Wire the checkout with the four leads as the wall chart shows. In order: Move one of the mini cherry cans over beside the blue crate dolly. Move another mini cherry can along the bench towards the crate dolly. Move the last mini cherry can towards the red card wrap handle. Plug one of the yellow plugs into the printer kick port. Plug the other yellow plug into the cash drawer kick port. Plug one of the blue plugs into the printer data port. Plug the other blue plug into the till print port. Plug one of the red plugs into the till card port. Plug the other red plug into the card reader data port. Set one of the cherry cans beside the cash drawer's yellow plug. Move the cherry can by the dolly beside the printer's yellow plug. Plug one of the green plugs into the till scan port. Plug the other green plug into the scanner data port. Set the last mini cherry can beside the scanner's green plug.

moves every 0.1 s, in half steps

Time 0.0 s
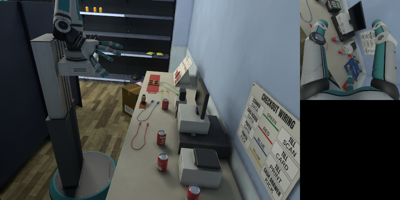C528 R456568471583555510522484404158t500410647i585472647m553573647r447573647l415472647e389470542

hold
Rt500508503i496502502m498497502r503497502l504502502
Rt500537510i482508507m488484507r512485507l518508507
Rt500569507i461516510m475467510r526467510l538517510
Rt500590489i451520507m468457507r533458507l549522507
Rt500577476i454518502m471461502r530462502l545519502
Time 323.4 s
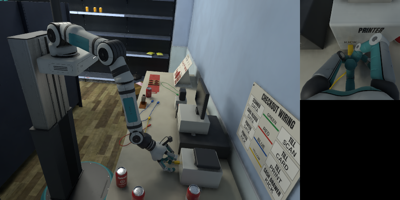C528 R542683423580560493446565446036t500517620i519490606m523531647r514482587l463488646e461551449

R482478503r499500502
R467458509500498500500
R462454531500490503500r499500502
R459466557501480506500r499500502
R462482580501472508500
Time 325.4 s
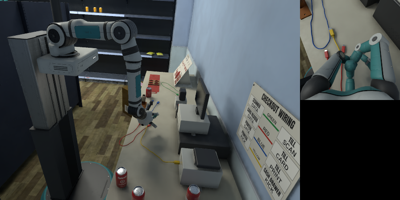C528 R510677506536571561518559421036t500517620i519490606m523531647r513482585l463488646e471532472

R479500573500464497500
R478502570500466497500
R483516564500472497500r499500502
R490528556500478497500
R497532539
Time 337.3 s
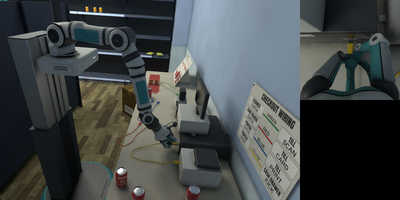C528 R542683459564577507435558451016t500517620i519490606m505507634r514482588l493497634e470539467

R508492499
R513492497499500494500
R514492496499500492500
R515492497499500489500
R518492497499500489500
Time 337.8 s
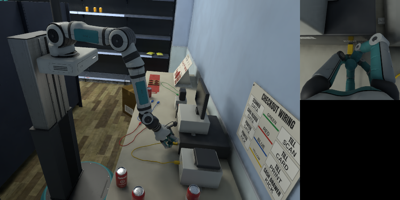C528 R543683459566574507437561451017t500517619i519490606m504509634r514482588l491499634e470540467

R520492498497500487500l512504490
R520490498499500486500m493488490l512503490
hold
R515490497m494488490
hold
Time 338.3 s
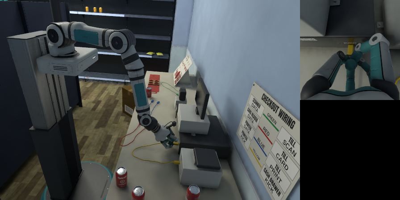C528 R545682459571570507441564451018t500518619i519490606m503510634r514483588l491500634e470542467

hold
R521490497
R527490496
hold
hold
R520492498
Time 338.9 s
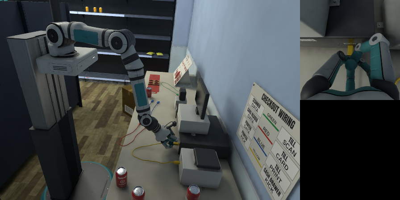C528 R545682459571570507441564451018t500518619i519490606m503511634r514483587l490500633e470542467

R514494499
R507496498
R503498500
R497500500
R494500501
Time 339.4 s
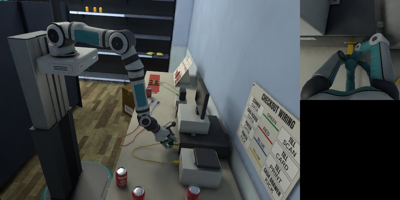C528 R544683459571570507442564450017t500517620i519490606m505509634r514482587l492498633e470542467

R494500501
hold
Rl510506491
hold
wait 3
R496496502
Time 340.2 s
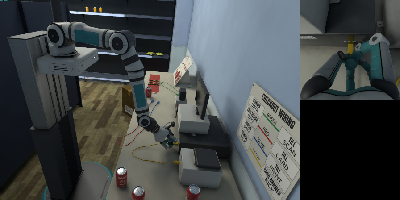C528 R544683459572569507442565450016t500517620i519490606m506507634r514482588l493496633e470543466

hold
hold
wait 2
Rm505507499l492497500
Rl492498500
Rm504507499l492498500
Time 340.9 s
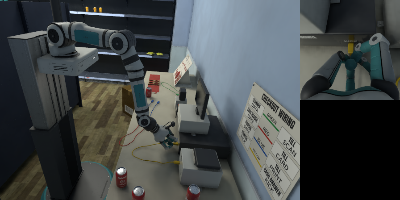C528 R544683460572569507442565450020t500517620i519490606m510511632r514482588l488495632e470542466

Rm508513508l485496508
Rm509514508l484495508
Rm509513507l484495508
Rm506509505l488497506
Rm503505504l492498505
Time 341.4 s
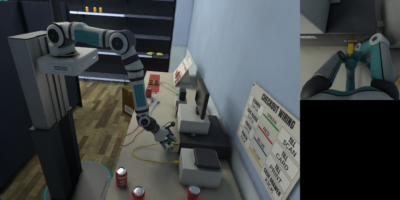C528 R544683460572569507442565450033t500517620i519490606m520527642r514482588l468490643e470542466

Rm502503504l495498504
Rm502503504l496499503
hold
hold
R483478499
R467456502500498500500
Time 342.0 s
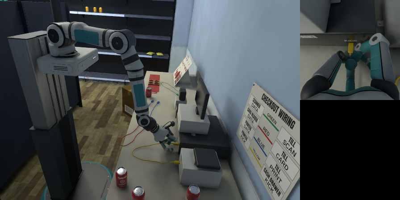C528 R542682460572569507442565450036t500517620i519490606m523531647r514482588l463488647e470541466

R455452520499488502500
R447462545497478503500
R449474562496472505500
R455484574496466505500
R455490577495464503500
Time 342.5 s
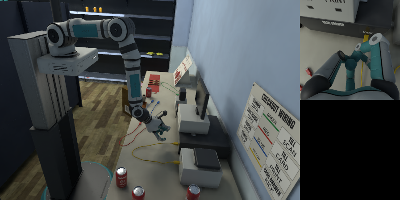C528 R530673472567572519452561438036t500517620i519490606m523531647r514482588l463488647e469528468

R455492574496464502500
R457492574497464500500
R457492574499462502500
R456490572499462502500
R457490571498464499500
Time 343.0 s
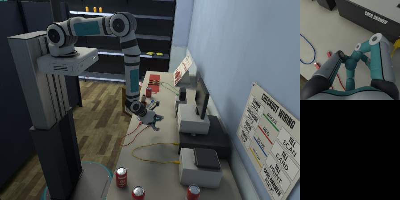C528 R518671493556574538475558423036t500517621i519490606m523531647r514482588l463488647e471524473

R457492571500464497500
R458492569500464497500
R461492566500464497500
R461492566500464497500
R459492565501464496500
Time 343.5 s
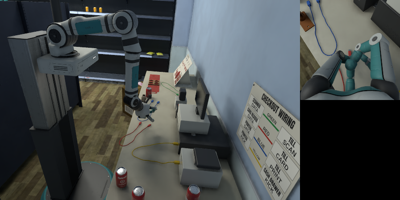C528 R507669513543573553504557418036t500517621i519490606m523531647r514482588l463488647e472522481

R461492563501464496500
R466494557501466496500
R471494548501472496500
R476494535501478496500
R484496523503486497500
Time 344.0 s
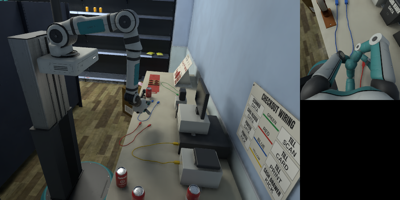C528 R498668527529571564529557423036t500517621i519490606m523531647r514482588l463488647e473522488

R491498511501492498500
R496498502
hold
hold
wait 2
R500498497
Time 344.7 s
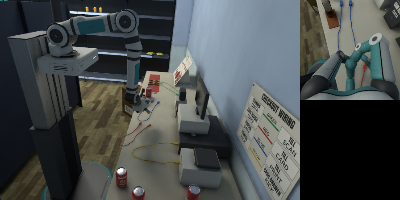C528 R497668529528571565532557424036t500517621i519490606m523531647r514482588l463488647e473522489

hold
hold
hold
B503499500
B511498501
R500500497 B523496501
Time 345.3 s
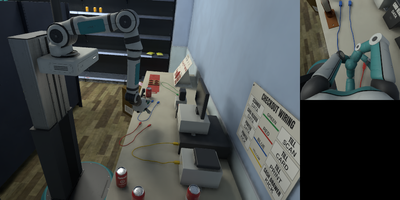C528 R499667529528571565532557424036t500517621i519490606m523531647r514482588l463488647e475522488

B532495501
B537494502
B536494502
B530494501
B519496501
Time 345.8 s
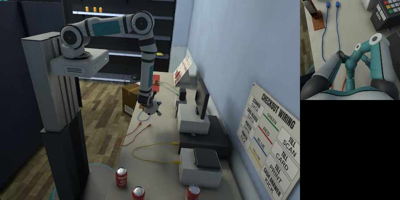C528 R518668524527571565532557424036t500517621i519490606m523531647r514482588l463488647e493522484

hold
hold
hold
hold
hold
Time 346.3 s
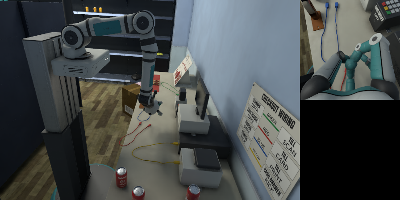C528 R518668524527571565532557424036t500517620i519490606m523531647r514483588l463488647e494522484

hold
hold
hold
R499500523r499500502
R503506549499498502500
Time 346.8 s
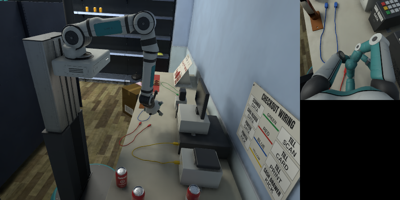C528 R518668524527571565532557424036t500517620i519490606m523531647r514483588l463488647e495522486

R504510573497496503500
R506510588r499500502
R505510595497498500500r499500502
R504512596r499500502
R506512596
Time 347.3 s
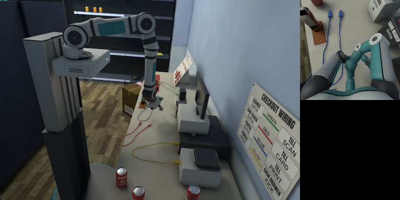C528 R520671547524573564533556424036t500517621i519490606m523531647r514483587l463488647e494525507

R506512593
R506510593
R505512595501502498500
R505512595503504497500
R505514592505504497500r499500502
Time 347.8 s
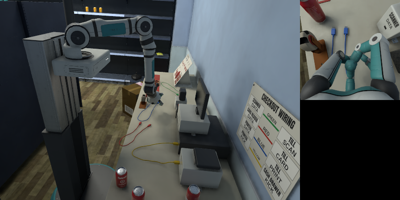C528 R523676576526572564533556424036t500517621i519490606m523531647r514483586l463488647e489530528

R506524578504504498500
R508534559
R508534535501502498500
R504528517
R501514506
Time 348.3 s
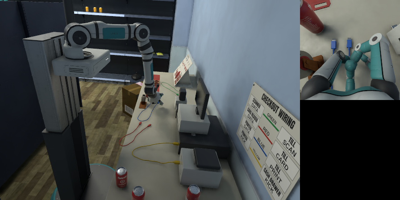C528 R525683590528571565531557424036t500517620i519490606m523531647r514483586l463488647e486541537

Rr499500502
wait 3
Rm500499500l501500500
hold
Rm499498500r499500502l502500500
hold
Rl502501499
Rm499499499
Rm499499499l502501499
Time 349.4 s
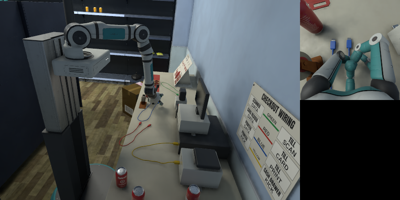C528 R525685591528571565532557424033t500517620i519490606m521529646r513483586l466489646e486541537

hold
Rm499499499r499500502l502500499
Rm499499499
Rm499499499l502500499
Rm499499499l502501499
R499498502m499499499
R503502515500502500500m499499499l502501499
R506504528m499499499
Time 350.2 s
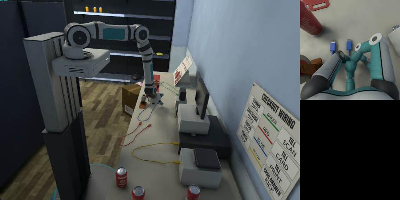C528 R526685593528571565531557424031t500517620i519490606m519527644r513483586l469490644e485542538

R504506527500502500500m499499499r499500502l502501499
R501508514m499499499
R500506503m499498499l502501499
hold
R498496499l502500499
Rm499499499l502500499
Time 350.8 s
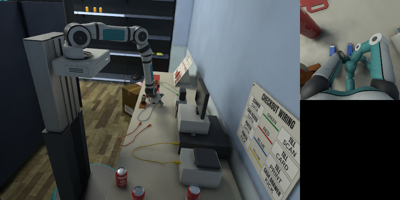C528 R527687596529571565530557424030t500517620i519490606m518524643r513484585l472491642e484545540

Rm499499499r499500502
Rm499499499l502501499
R498506499m490487492r500499507l515505492
R499524502l515505492
R499528502m491488493l514505492
R497518500m493490494l512504494
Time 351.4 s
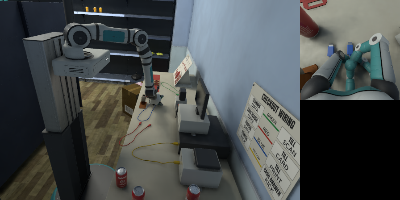C528 R527691597529571565530557424019t500517621i519490606m509511634r514482587l487495634e484549540

R498506499m493491495l511504494
R497504497m492492494l510505494
Rm491493494l510505493
Rm490493493l510506492
Rl510506492
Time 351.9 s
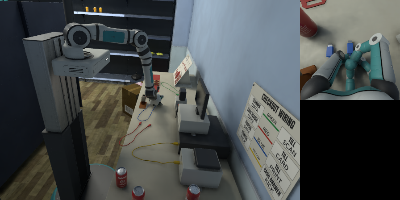C528 R527691597529571564530557424016t500517620i519490606m507506634r514482588l493497633e484550540

hold
hold
R496498499
R494492498
R494482495503500500500
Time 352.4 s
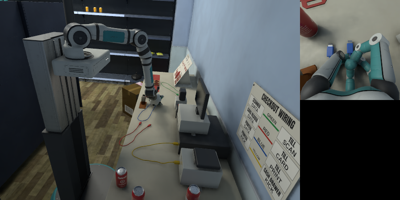C528 R527691597529571564530557424016t500517621i519490606m506506634r514482588l493497634e484549541

R495472493
R497464495
R497456495
R496458492
R496464492
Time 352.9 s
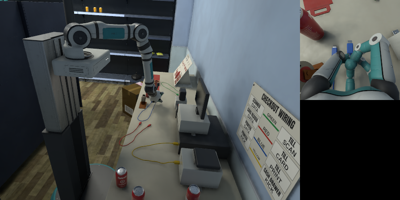C528 R526682595529570565530558424016t500517620i519490606m506506634r514482588l493497634e484540540

R497478495
R497490497
hold
hold
R498484483502508501500
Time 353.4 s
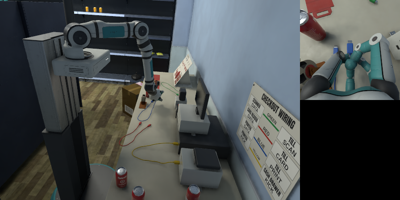C528 R526679595529570565530558424016t500517620i519490606m506506634r514482588l493497634e484537540

R501470467503518503500
R504458454503526503500
R502452447503532503500
R502448444504534501500
R501446442503534500500
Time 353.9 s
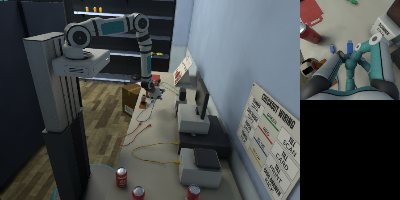C528 R527669583543569559510561421016t500517620i519490606m506506634r514482588l493497634e484525537

R502446437501534498500
R502448437501534496500
R500450430501534496500
R500452422499534494500
R498456415498532496500
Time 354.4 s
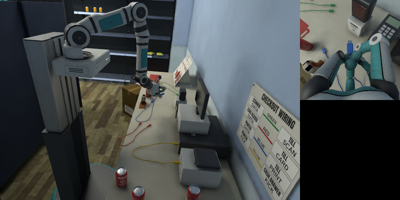C528 R528655564561567543486562422016t500517621i519490606m506506634r514482588l493497634e482512532

R494462410497530497500
R491472407496528499500
R490480406496524499500
R488488405497522500500
R486494403497522500500
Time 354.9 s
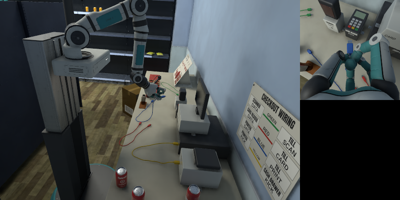C528 R527649541569567526470560426016t500517621i519490606m506506634r514482588l493497634e483504523

R485496402497520503500
R485496402497520503500
R485498402499522502500
R485500402499522502500
R485498402499522502500
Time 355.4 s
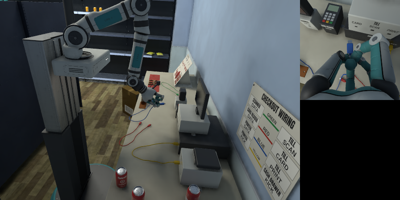C528 R523648512571569510453558433016t500517621i519490606m506506634r514482588l493497634e487503507

R485498402500524500500
R485498405501524498500
R484500404500524500500
R485498402498526499500
R485498402500526497500
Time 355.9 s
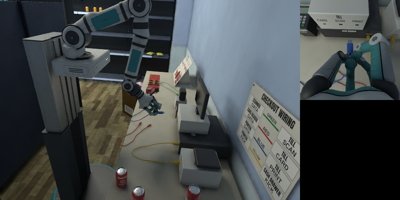C528 R520648488572570496441558444016t500517620i519490606m506506634r514482588l493497634e488504488

R486502403501524496500
R489506403501524496500
R492510403503522497500
R496514404504518498500
R499520403507516498500
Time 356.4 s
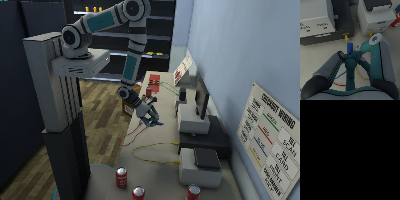C528 R518651459571568481431561460016t500517620i519490606m506506634r514482588l493497634e485507466

R502528406508512496500
R505534409510508498500
R511538411508502499500
R516544415507496501500
R516548417506492502500
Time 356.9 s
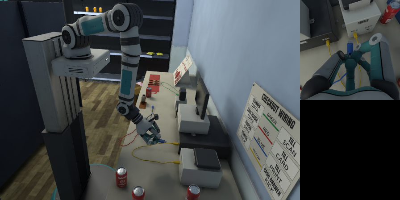C528 R521661434571568483431565468016t500517620i519490606m506506634r514482588l493497634e477516444

R518550419503488503500
R521550421499482504500
R522552423495480506500
R523550425494480508500
R525546438491482508500
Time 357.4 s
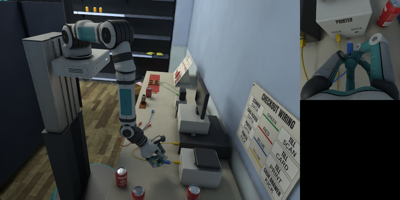C528 R527676413570571494434561457016t500517621i519490606m506506634r514482588l493497634e470531430

R530538455492486506500
R533530478
R531520494
R517508501
R504500501498500499500
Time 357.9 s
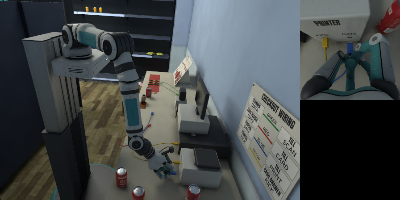C528 R535683406568573496435558451016t500517621i519490606m506506634r514482588l493497634e471540430

hold
hold
hold
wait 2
R499496504
hold
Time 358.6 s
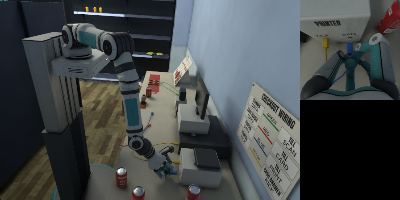C528 R535683406568573495435558451016t500517621i519490606m506506634r514482588l493497634e471540430

hold
hold
R502500501499498502500
R503500503497496500500
hold
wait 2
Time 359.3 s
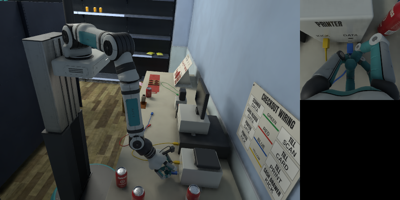C528 R535683407568573496436557449016t500517620i519490606m506506634r514482588l493497634e471540431

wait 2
R501500498
R505500497503500500500
R506500499
R506498499
R504498501
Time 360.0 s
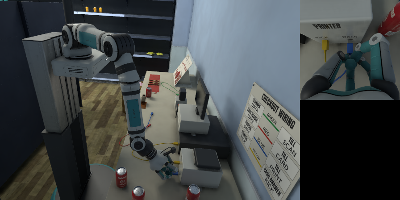C528 R537684406568573497436558450016t500517620i519490606m506506634r514482588l493497634e471541431

R506496499
R507496501
R508494499
R507496501
hold
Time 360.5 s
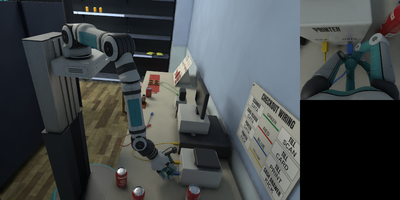C528 R538684406568573497435557450016t500517620i519490606m505507634r514482588l492498634e472541431

hold
hold
R508492499
R514490499
R517490498
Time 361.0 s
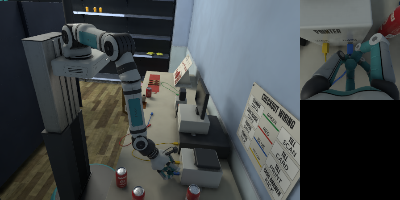C528 R538683406568574497435557450017t500517620i519490606m505508634r514482588l492499634e472541431

R520492498498500499500
R521492497
R523492498
R517494498
hold
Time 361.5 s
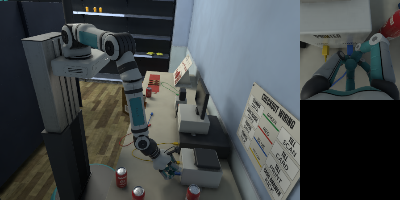C528 R540683406567574496435557450018t500517620i519490606m504510634r514482587l491500634e473541432

hold
R520494498
R525494498
R525494498
hold
R518496497
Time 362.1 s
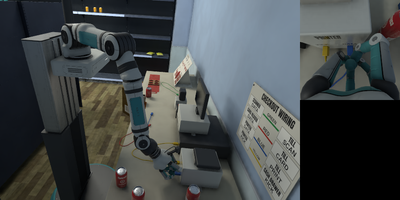C528 R540682406567574496435557450018t500517619i519490606m503511634r514482587l490502634e473541432

R513498497
R507500498
R501502498
R498502499
R496502499
